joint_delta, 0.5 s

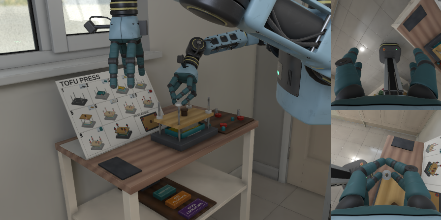R joints 92 98 -101 124 -58 51 -147, 406 -260 193, 27 66 -70, 92 -39 0, 0, tips 19 -7 130, 19 6 131, -19 20 131, -19 -16 131. L joints 119 24 -99 80 -65 97 -34, 495 86 347, 0 0 -100, 0 -100 0, 112, tips 19 66 131, 19 -66 131, -19 -66 131, -19 66 131. Torso joints 689. Base. Camera 335 778 489, 11 -95 -31, -99 -10 -3

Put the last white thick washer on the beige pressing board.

R479490478490499467472500t500503499i500496498m500495498r500505498 B500500500
